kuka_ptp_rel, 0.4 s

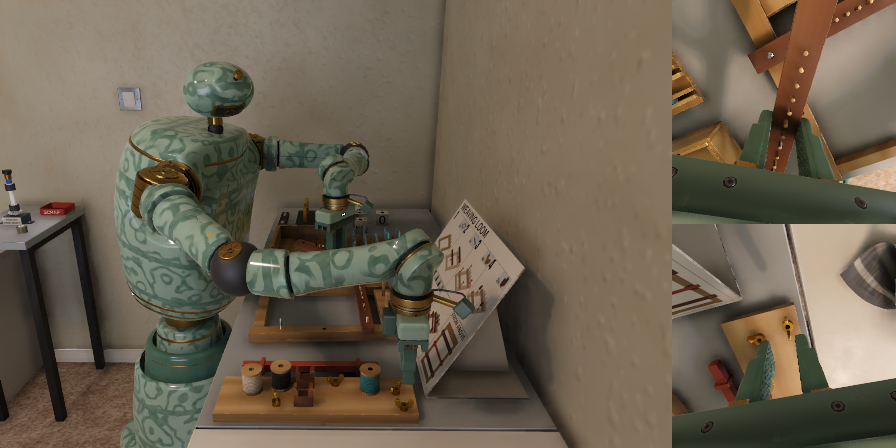R joints 87 40 -57 56 110 -124 43, 643 -402 93, 0 0 -100, 18 -98 0, 24. L joints 101 21 -86 115 127 -116 -72, 420 38 118, 0 1 -100, -41 -91 -1, 25. Torso joints 208. Base. Camera 678 -1132 602, -20 92 -32, 98 22 1

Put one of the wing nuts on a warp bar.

R: PTP_REL {A1 -0.46, A2 -0.27, A3 0.21, A4 -1.19, A5 -1.11, A6 1.19, A7 -0.88}
L: PTP_REL {A1 -3.15, A2 -19.13, A3 1.79, A4 -6.44, A5 0.39, A6 -5.42, A7 -16.39}
L: GRIP(0.0)
